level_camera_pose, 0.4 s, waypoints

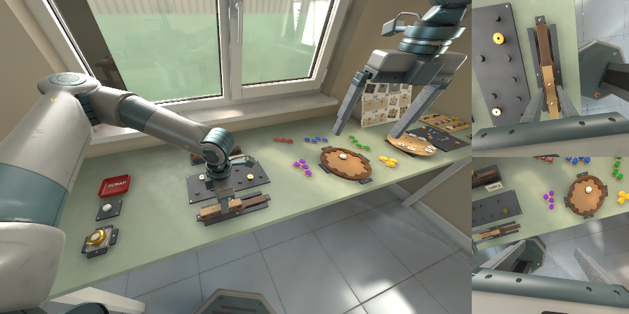R 325 218 334, 0 100 0, 100 0 -9, 128. L -45 494 295, 0 100 0, 31 0 -95, 35. Camera 539, 0 67 74, 100 0 0
R581554334500600500600500491128 L489623324500600500531500405035

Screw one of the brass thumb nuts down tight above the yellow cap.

L482616334500600500560500420035
